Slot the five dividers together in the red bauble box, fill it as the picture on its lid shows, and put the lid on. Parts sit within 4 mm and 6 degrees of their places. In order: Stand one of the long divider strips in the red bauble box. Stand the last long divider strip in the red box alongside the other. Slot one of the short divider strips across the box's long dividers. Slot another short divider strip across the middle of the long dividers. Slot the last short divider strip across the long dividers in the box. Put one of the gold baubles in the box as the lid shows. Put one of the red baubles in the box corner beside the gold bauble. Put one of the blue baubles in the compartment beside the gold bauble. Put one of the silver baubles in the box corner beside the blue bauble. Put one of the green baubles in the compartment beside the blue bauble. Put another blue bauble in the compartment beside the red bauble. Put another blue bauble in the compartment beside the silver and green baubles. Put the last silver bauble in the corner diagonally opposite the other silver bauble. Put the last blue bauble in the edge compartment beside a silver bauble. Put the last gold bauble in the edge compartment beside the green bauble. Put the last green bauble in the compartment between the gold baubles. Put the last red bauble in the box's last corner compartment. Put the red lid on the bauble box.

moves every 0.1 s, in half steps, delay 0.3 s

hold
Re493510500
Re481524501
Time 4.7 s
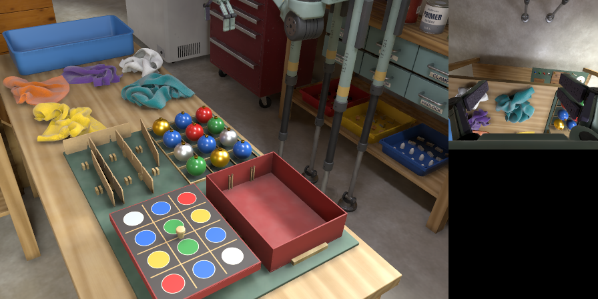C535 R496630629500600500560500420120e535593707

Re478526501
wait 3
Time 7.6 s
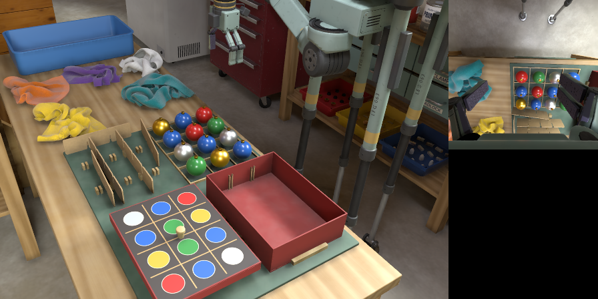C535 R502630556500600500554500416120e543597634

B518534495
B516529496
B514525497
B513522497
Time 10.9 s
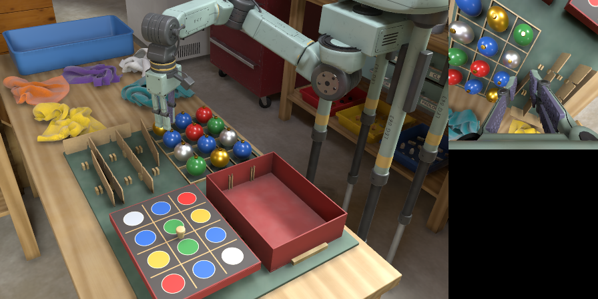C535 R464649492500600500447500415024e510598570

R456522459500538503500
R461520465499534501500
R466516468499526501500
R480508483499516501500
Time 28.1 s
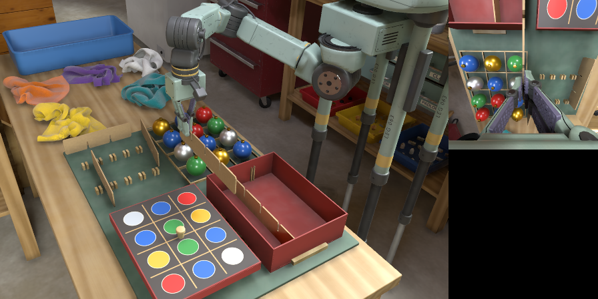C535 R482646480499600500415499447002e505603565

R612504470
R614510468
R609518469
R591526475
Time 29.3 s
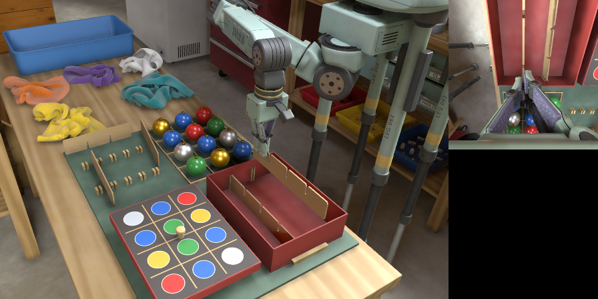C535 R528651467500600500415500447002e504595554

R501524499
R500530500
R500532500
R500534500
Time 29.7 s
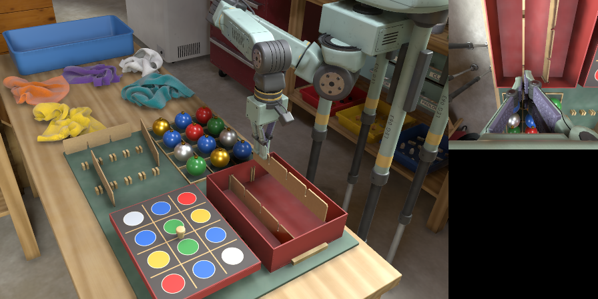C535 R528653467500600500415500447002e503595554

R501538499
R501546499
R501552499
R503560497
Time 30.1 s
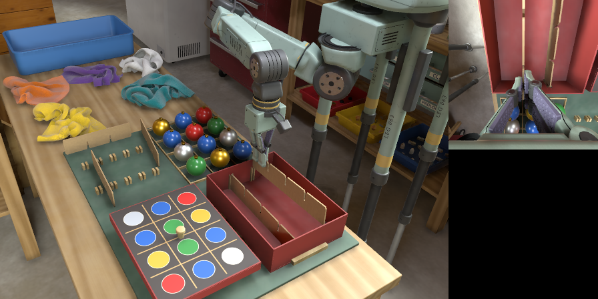C535 R528660467501600498415500447002e502599555

R503576497
R496506496500500500500
R496504496500500500500
hold
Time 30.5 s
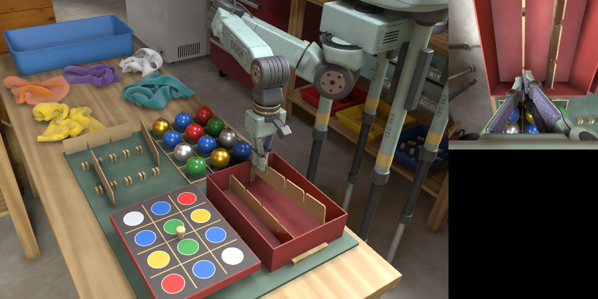C535 R528662467500600499415499447002e502599554

hold
hold
R499502499
R500500500
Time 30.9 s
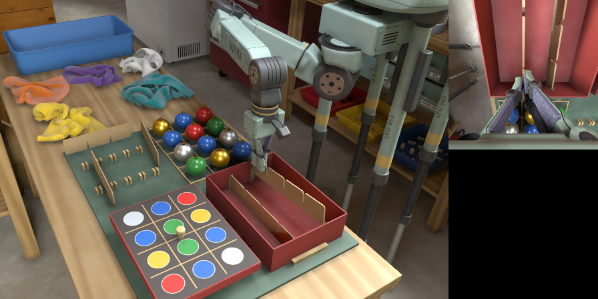C535 R527663467501600499415500447002e502600555

R500498500
R500490500503500503500
R500482500507500505500
R501474499511500506500
R501470499512500508500e495482464
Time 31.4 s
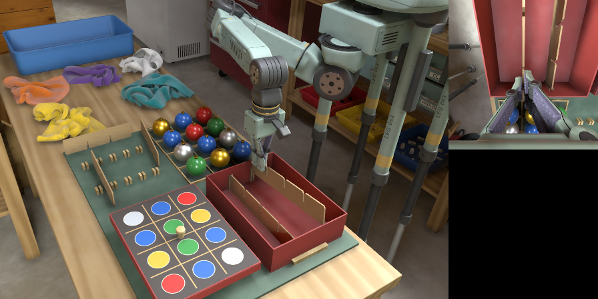C535 R527662467500600499415499447002e502600555

R501468499514502509500e491490460
R501472499512502508500e492494461
R501482499511500506500
R500490500507500505500
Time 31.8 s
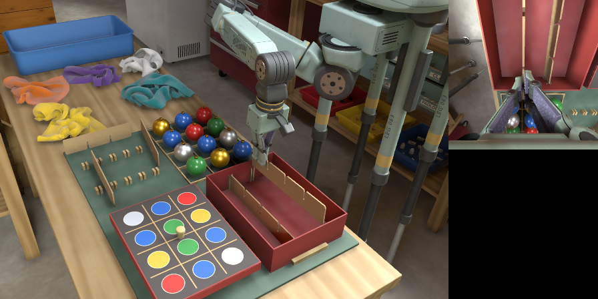C535 R527657467495600506415499447002e502595550

R501496501
hold
R500500500
hold
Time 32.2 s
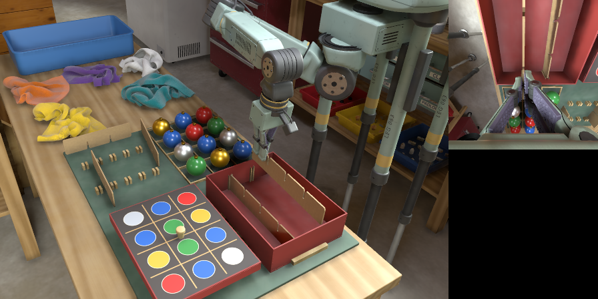C535 R528653467491599513415499448002e501593544

hold
R500504500501498499500
R500508500500498497500
R501514499
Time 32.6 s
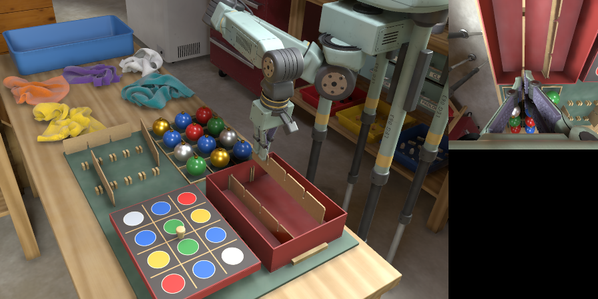C535 R528653467491599513415499448002e501593544

R501520499
R500524500
R499526501499500499500
R499526501
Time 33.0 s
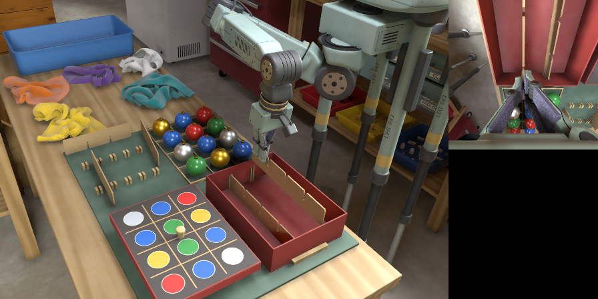C535 R528655467492599513415500447002e501594544

R500528500499500499500
R500532500
R500536500497500500500
R501540501
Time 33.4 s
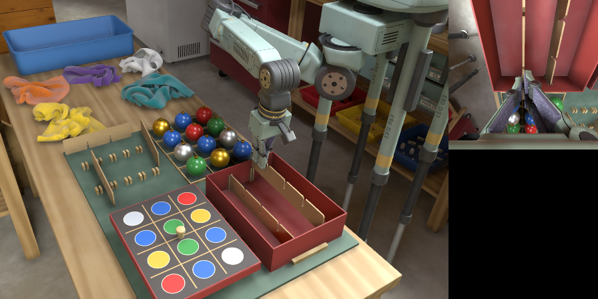C535 R528661467493599512415500447002e500596544

R500538500
R500532500
R500522500499500499500
R500512500
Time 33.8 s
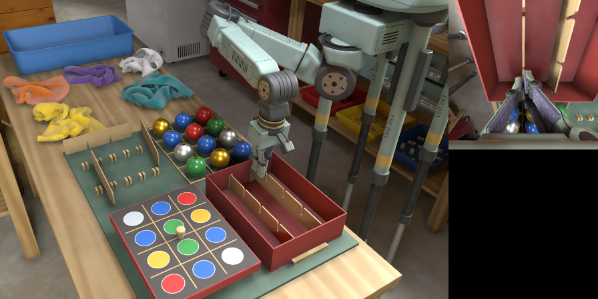C535 R528668467493599511415500447002e499600544

hold
hold
R500502500501500499510
hold
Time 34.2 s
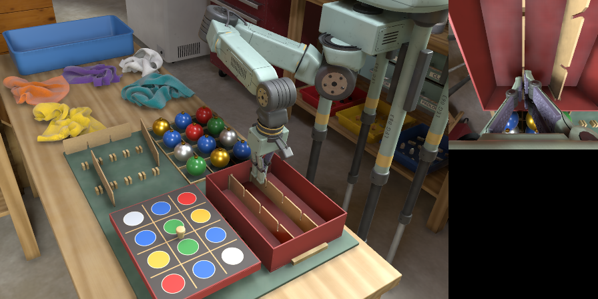C535 R528672467494599510415500447002e498602544

hold
hold
hold
hold
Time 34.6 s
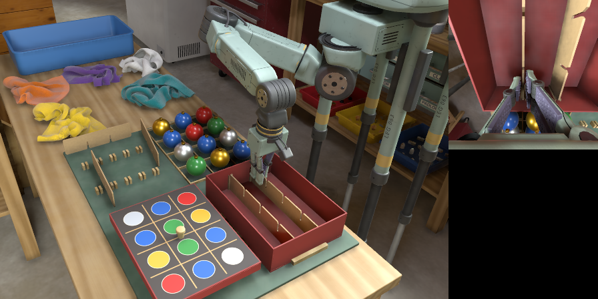C535 R528672467494599511415501447013e498602544

R500482500
R500450500497500500500
R488428505496500498500
R472428514493502495500
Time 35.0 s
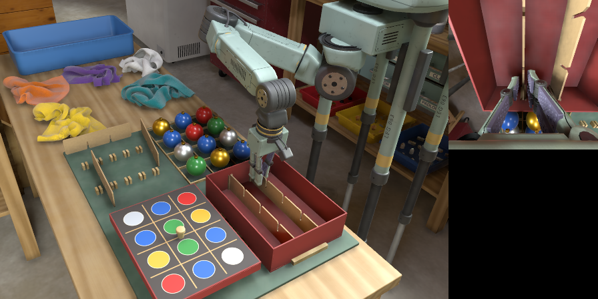C535 R528672467494599511415501447016e498602544

R445450528492504494508
R417476542492504494500
R396494552492506494500
R392502553492506497500
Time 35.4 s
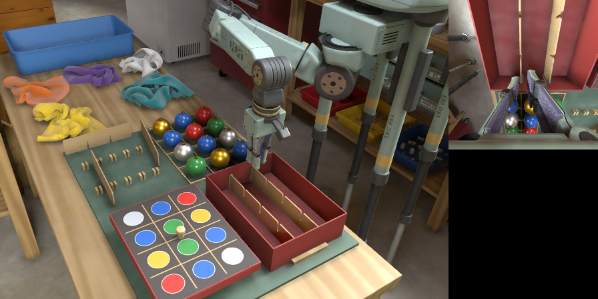C535 R524659469496600507415500448016e500599549

R392502553495506497500
R391502555497506500500
R393500555500506500500
R393500555501508501500
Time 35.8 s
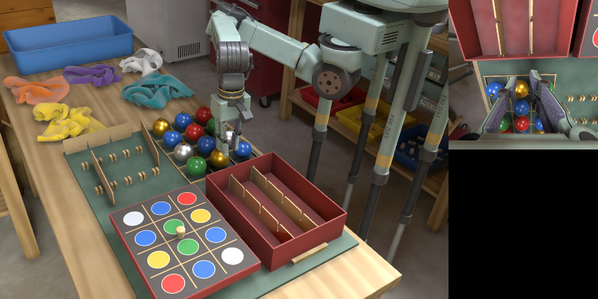C535 R504657479500600501413500451024e505606566

R395500554
R392502553500506503500
R389500556500506503500
R392500553501508501500
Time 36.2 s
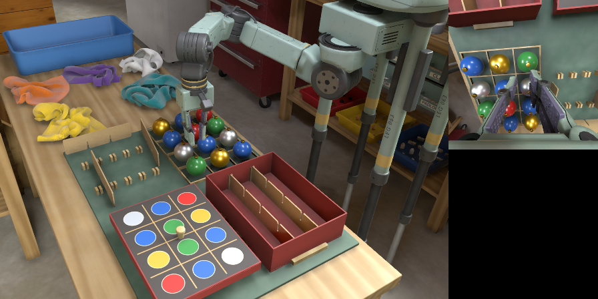C535 R482657490501600500410501455024e508611574

R401500548501506501500
R418500541501504501500
R446500527
R472500511500502503500
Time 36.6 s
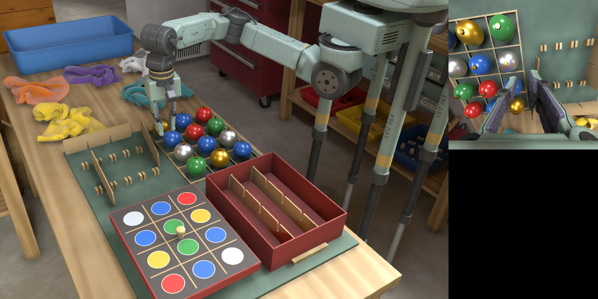C535 R460657501501600500409501460024e509612576

hold
hold
hold
R495518512
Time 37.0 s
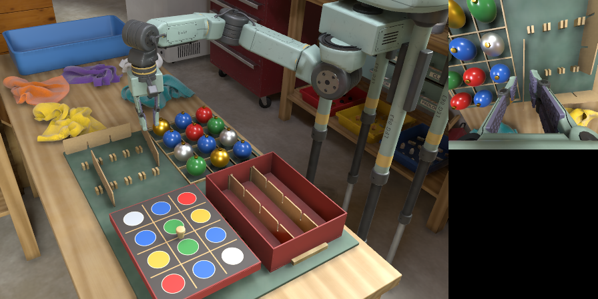C535 R451657506501600500408501461024e508613574

R489538526
R487554530
R492554524
R495550512
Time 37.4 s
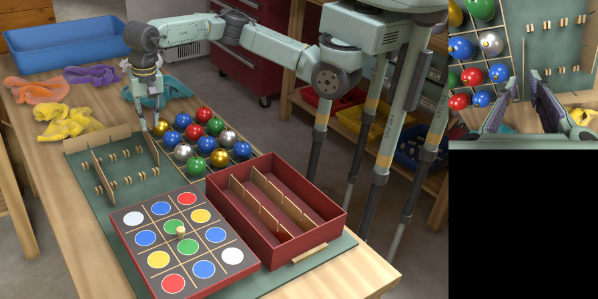C535 R450660508500600500408500461024e508613575

R498542504501500501476
R500528500
R501512499
R500502500
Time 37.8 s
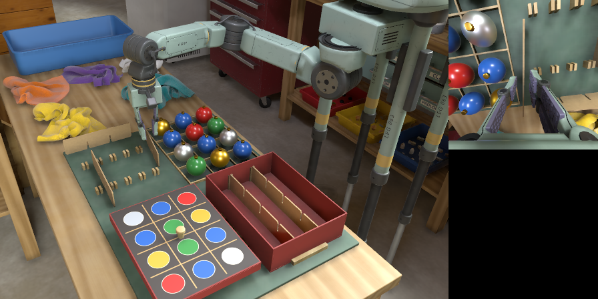C535 R448670512500600500408500461024e509619578

hold
hold
hold
R500468500
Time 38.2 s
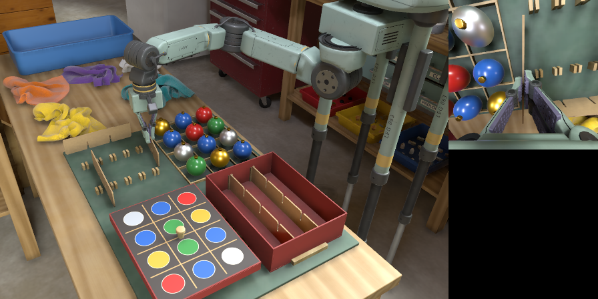C535 R449673511500600501408500461003e509620578

R501434499
R506402495500502500500
R513396488500506500500e506426486
R534410467500516500500e508426485
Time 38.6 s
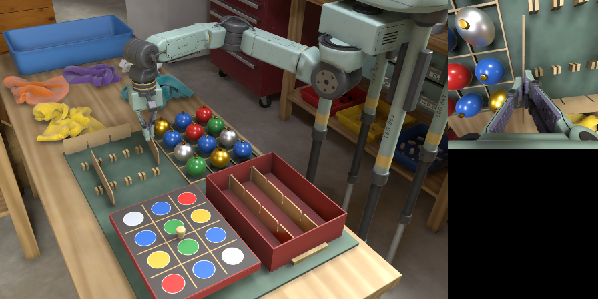C535 R448669512500600501408500461002e509619578

R560440444500526500500e508440485
R579472429500534500500e504464486
R585492424499540499500
R588500421499542499500
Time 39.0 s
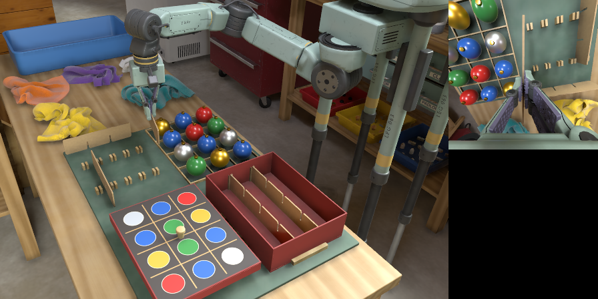C535 R453650507499600500405499468002e510606576

R588502421499540499500e486490472
R591500419499540499500e483490466
R588502421499540499500
R585500421499540499500
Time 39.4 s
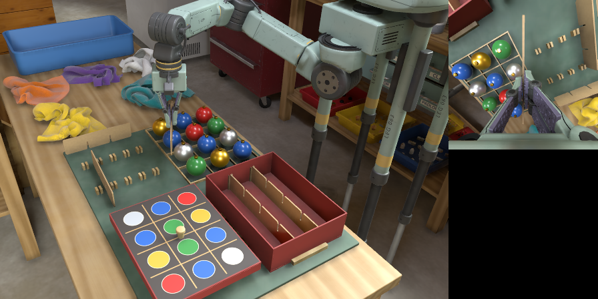C535 R471648492499600501400499495002e511600573

R587500423499540499500e482480447
R590502420499540499500e469502439
R585502421500540500500e467510433
R587500420500540500500e473498425
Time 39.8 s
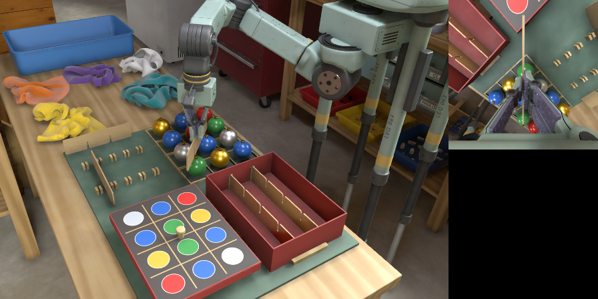C535 R489648475500600501403499523002e508596565

R587500420500540500500e474502416
R588500421499540499500e478502412
R588502421499542499500e478512407
R587500423500540500500e488498403
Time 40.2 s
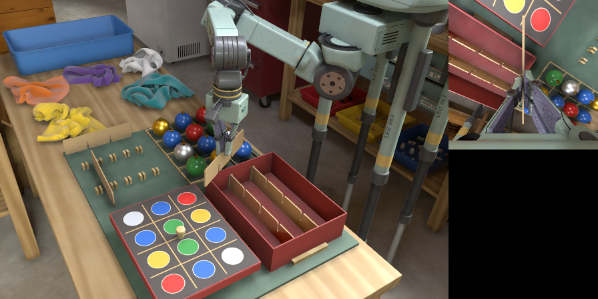C535 R507648459499600501413499549002e502595551

R590500420499540501500e492504395
R585504421499538501500e499504397
R581510425499536499500e508500401
R569518436499526499500e513494416
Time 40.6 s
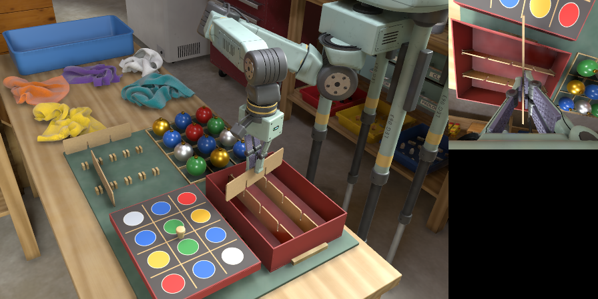C535 R525648443500600501430499572002e498596531

R551524455
R527518476
R509510492
hold
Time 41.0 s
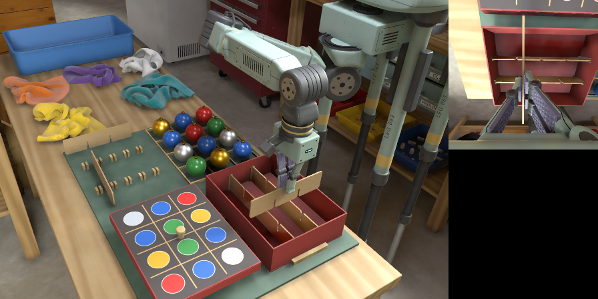C535 R540651429500600501447499585002e500595510

R499500501
hold
hold
R500510500
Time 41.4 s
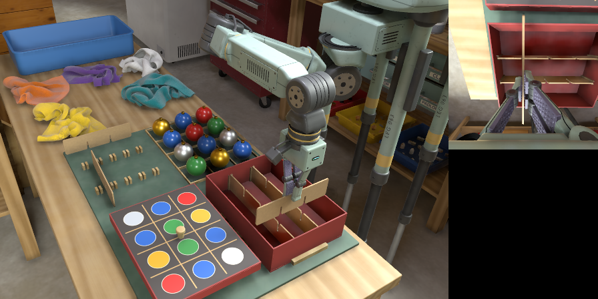C535 R542653427500600500447500585002e500595507

R501522501
R501532501
R500530500
R500530500
R500532500
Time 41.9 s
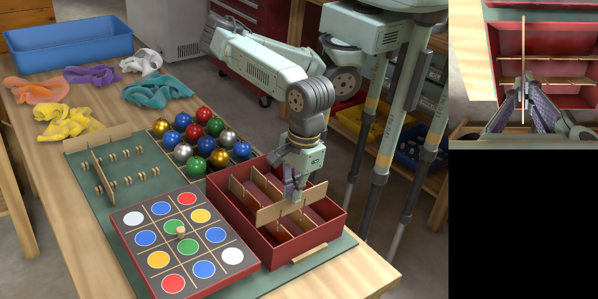C535 R543656427500600501447500585002e500596506

R500540500
R500546500
R500550500
R499546501
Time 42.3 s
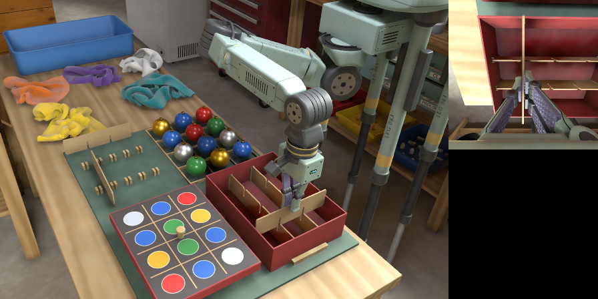C535 R543662427500600501447500585002e499599506

R500530500
hold
hold
hold
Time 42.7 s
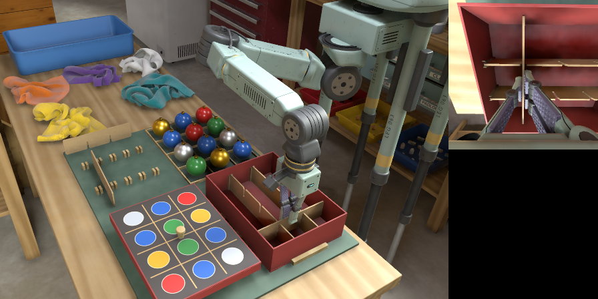C535 R542671427500600501447500585002e498603505

R501502501499502501510
hold
R500502500
R499500499500500500500
R499494499
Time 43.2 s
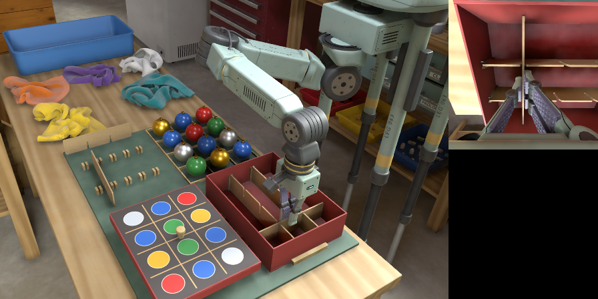C535 R542672427500600501447500585002e498603505

R500470500
R496444501500498500500
R478430506500492500500
R455434513500484500508
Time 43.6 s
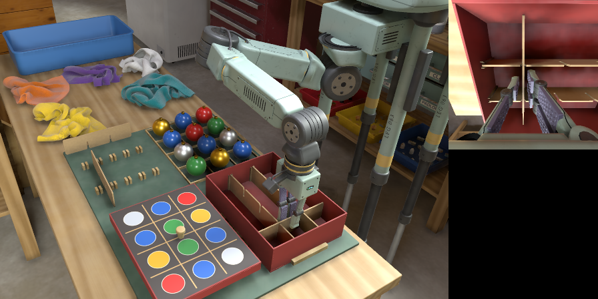C535 R543672427500600500447500585016e498603505

R426458523500474500500e489508550
R409484530500466500500
R398500532500462500500
R398500532500460500500
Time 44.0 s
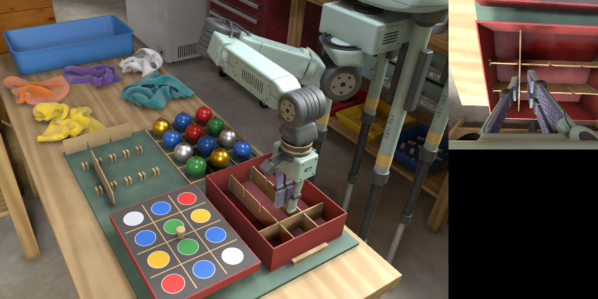C535 R538659428500600500443500582016e498598510

R398500532500460500500
R399500531501462501500
R396502531501460501500
R398500532501460501500
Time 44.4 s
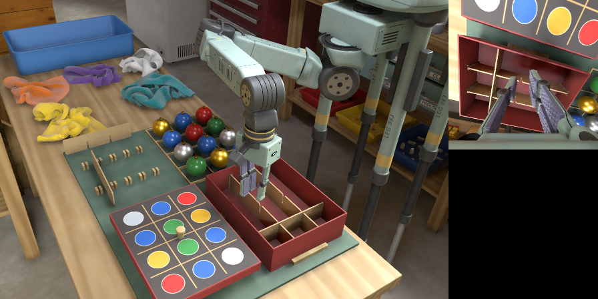C535 R518657435500600500424501565024e495604522

R398500532500462500500
R398500532500462500500
R398500532500460503500
R399500531500460503500
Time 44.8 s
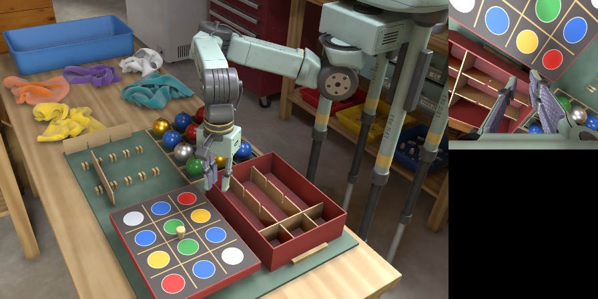C535 R498657441501600500409500541024e494608530

R399500531500462500500
R398500530500462500500
R398500530500460503500
R401500530500460503500
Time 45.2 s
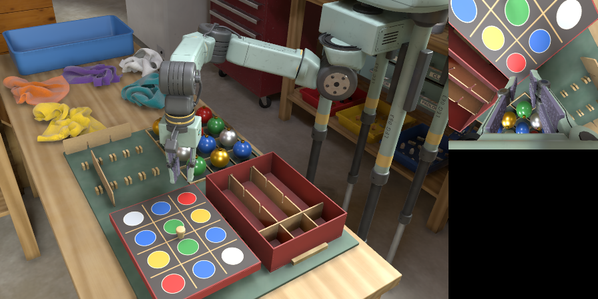C535 R477657448500600500401500515024e494611535

R399500531500460503500
R396500531500460503500
R399500531500462503500
R402500528500462500500
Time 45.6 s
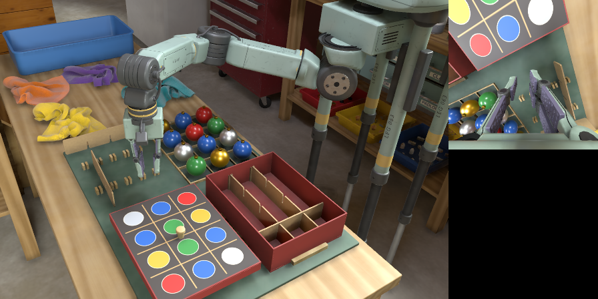C535 R456657454501600500401501488024e494613534

R421500522500470500500
R438498515500476503500
R466498507
R487498501500494503500
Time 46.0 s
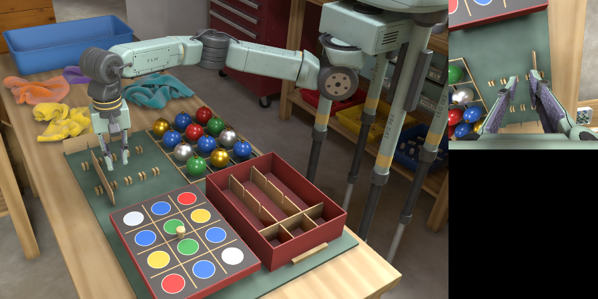C535 R435657461501600500408501462024e493613528

hold
hold
R494518511
R487540522
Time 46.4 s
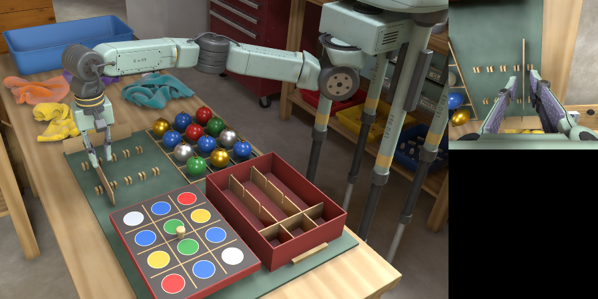C535 R427657463501600500412501452024e493613522

R484556527
R489556521
R494548511
R498542504500500500476
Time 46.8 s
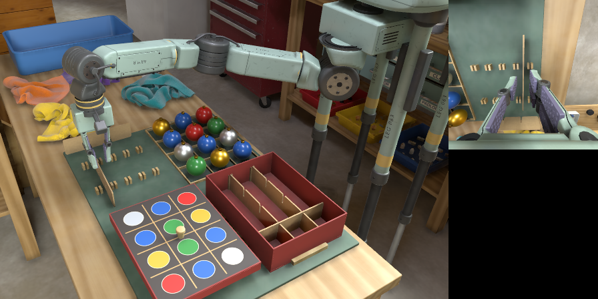C535 R426661466500600500413500451024e493615524

R500526500
hold
R500502500
hold
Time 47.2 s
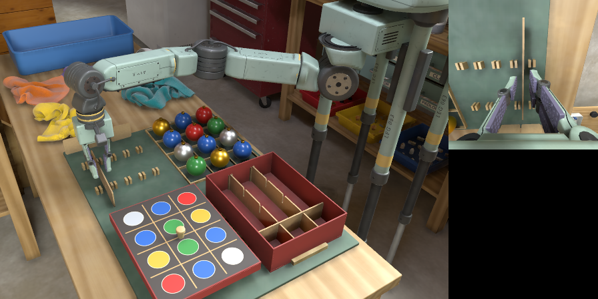C535 R424671468500600500413500451022e492620527

hold
R500468500
R501434499500502500500
R510402496500504500500
